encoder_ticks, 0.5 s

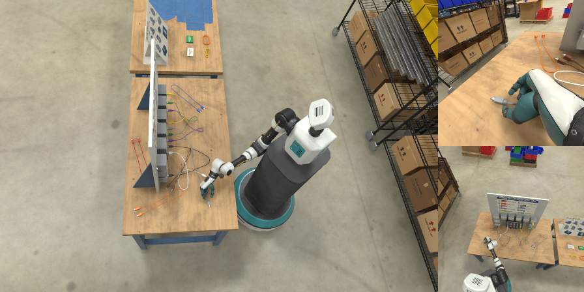R joints 13 4 92 26 -53 30, 568 -162 37, 24 65 -72, 94 -35 0, 16, tips 15 25 124, 15 69 126, 6 43 74, -10 40 66, -21 39 59. Torso joints 359. Base. Camera 1080 215 1968, -37 -29 -88, -77 62 12
2195,2089,3093,2348,1450,2395,16,15,25,124,15,69,126,6,43,74,-10,40,66,-21,39,59,359,0,0,2048

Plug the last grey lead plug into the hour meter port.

2212,2054,3035,2327,1487,2372,16,14,24,124,15,68,126,6,43,74,-10,40,66,-21,39,59,359,0,0,2048
